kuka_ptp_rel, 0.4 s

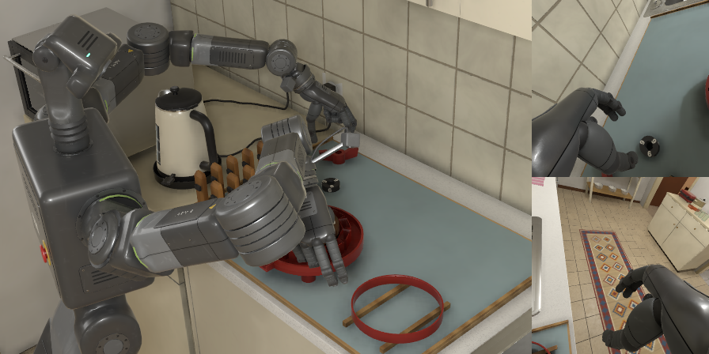R joints 142 53 -127 128 -80 115 -1, 329 -343 276, 26 -11 -96, -39 -92 0, 59, tips 15 10 125, 23 84 125, 6 83 126, -10 40 66, -22 39 59. L joints 99 44 -105 75 103 -46 0, 607 228 152, -4 -7 -100, -88 48 0, 56, tips 15 -11 125, 24 -82 126, 6 -83 125, -10 -40 66, -21 -39 59. Torso joints 379. Base. Camera -188 -1380 1186, 31 79 -53, 91 -40 -7

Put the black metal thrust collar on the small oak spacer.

R: PTP_REL {A1 -0.04, A2 -0.04, A3 -0.01, A4 -0.07, A5 -0.02, A6 -0.02, A7 -0.04}
L: PTP_REL {A1 -2.33, A2 -0.24, A3 -0.02, A4 -0.16, A5 -1.13, A6 2.04, A7 0.10}
L: GRIP(55.6)
